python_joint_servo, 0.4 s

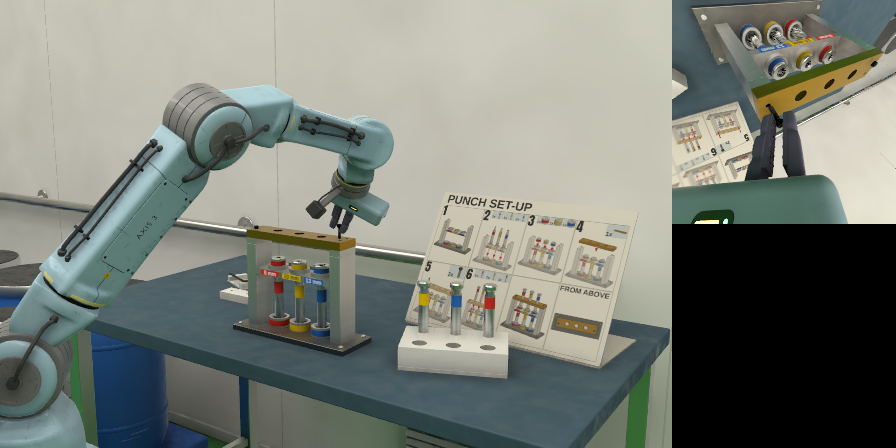R joints 43 35 38 75 -7 77 -51, 641 -105 247, 29 51 -81, -28 86 43, 9. Torso joints 376. Base. Camera -463 -901 497, 80 58 -18, 59 -81 0
arm.servo_j([0.750, 0.612, 0.660, 1.313, -0.124, 1.342, -0.897])
arm.gripper.move(0.009)
torso.move(0.376)
base.move(0.000, 0.000, 0.000)

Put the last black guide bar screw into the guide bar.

arm.servo_j([0.753, 0.613, 0.659, 1.334, -0.115, 1.311, -0.900])
arm.gripper.move(0.000)
